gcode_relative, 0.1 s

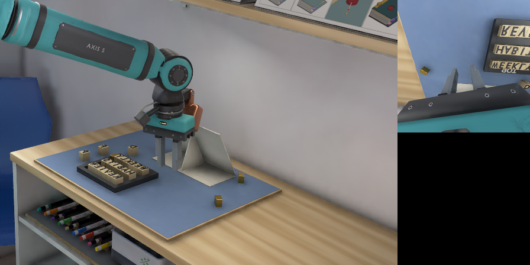R 623 -202 859, 3 -4 -100, -25 97 -4, 29. Camera -392 -1174 1490, 70 61 -36, 68 -73 7

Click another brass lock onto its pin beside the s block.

G91 G1 X3.7 Y-21.4 Z-1.7 A0.9 B-0.3 C-8.6 S28.8
